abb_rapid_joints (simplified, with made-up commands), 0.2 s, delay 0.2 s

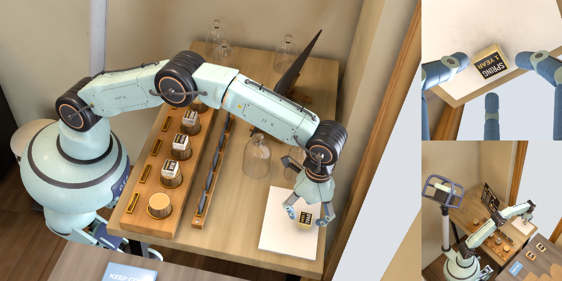R joints 14 41 51 3 78 -41, 607 -152 56, 0 1 -100, 90 44 0, 57, tips 0 -36 147, 32 18 147, -31 18 146. Torso joints 149. Base. Camera 524 -864 1013, -16 67 -72, 97 23 0
MoveAbsJ [14.4,40.6,51.1,3.2,77.5,-40.9], v10, fine, tool0;
g_MoveTo 57.0;
Set_thumb [0.0,-36.3,146.5];
Set_index [32.0,18.4,146.9];
Set_middle [-31.3,18.3,146.5];
Set_torso [148.6];
Set_base [0.0,0.0,0.0];

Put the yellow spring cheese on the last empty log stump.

MoveAbsJ [14.1,41.0,54.2,3.0,73.4,-41.3], v80, fine, tool0;
g_MoveTo 43.0;
Set_thumb [0.0,-32.3,146.0];
Set_index [26.5,15.5,145.4];
Set_middle [-26.9,15.4,146.0];
Set_base [-0.1,-0.1,0.0];
